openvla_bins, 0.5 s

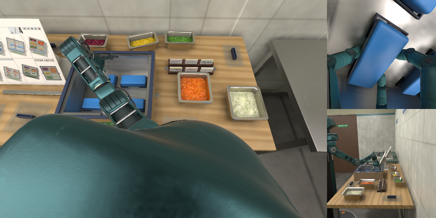R -321 -143 733, 0 56 83, -2 83 -56, 64, tips 0 -49 153, 31 18 151, -31 18 151. Base. Camera 645, 0 -41 -91

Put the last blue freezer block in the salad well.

128 128 129 128 128 128 150 128 109 131 149 140 132 107 140 131 128 128 128
